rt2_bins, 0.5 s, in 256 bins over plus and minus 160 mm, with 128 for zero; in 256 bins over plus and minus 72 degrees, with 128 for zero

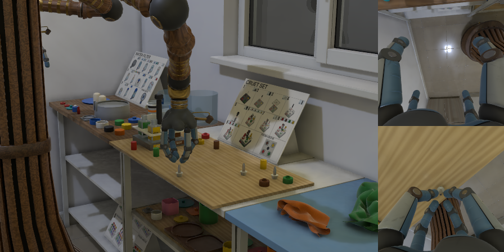R 371 -379 87, 0 0 -100, -100 1 0, 25, tips 0 -22 179, 22 0 179, 0 22 179, -22 0 179. L 111 654 310, 0 1 -100, 66 -75 0, 195, tips 0 110 179, 110 0 179, 0 -110 179, -110 0 179. Base. Camera -548 -2062 698, 48 84 -25, 87 -49 0

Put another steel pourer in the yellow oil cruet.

0 128 128 120 128 128 128 223 128 128 128 128 128 128 128 128 128 128 128 128 128 128 128 128 128 128 0 128 128 128 128 128 128 128 128 128 128 128 128 128 128 128
